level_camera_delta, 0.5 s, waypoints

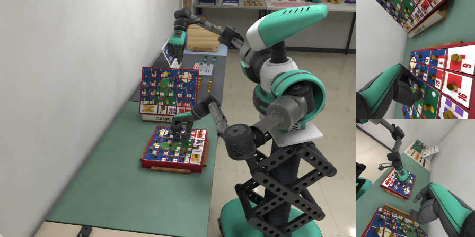R 9 508 1568, 1 100 0, -27 0 -96, 9, tips 15 30 124, 16 64 125, 7 43 74, -10 40 66, -21 39 59. L -1 773 1297, -34 87 -36, 73 0 -68, 11, tips 15 -29 124, 15 -66 125, 6 -43 73, -10 -41 64, -21 -39 58. Base. Camera 826, 0 46 89, 100 0 0

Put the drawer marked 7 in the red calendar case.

R500500500500500500501t500500500i500500500m500500500r500500500l501500499 L509434471500500500499t500500500i500502500m500499502r500501502l500500500 B500500500
